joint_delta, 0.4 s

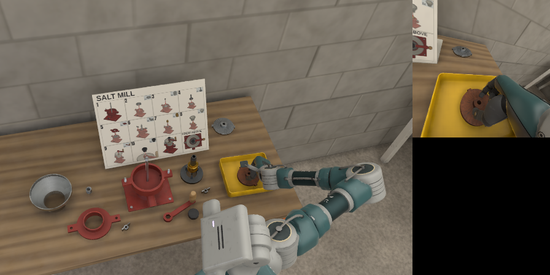R joints 73 96 -115 116 15 -45 125, 395 -465 789, 25 14 -96, 58 -81 3, 16, tips 16 26 124, 15 69 126, 7 45 64, -10 42 56, -22 42 51. Torso joints 675. Base. Camera -87 302 2153, 42 -43 -80, -61 -78 10

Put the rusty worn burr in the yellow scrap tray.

R500501501500501500498512t498489500i500504500m499499510r500498506l501498505 B500500500
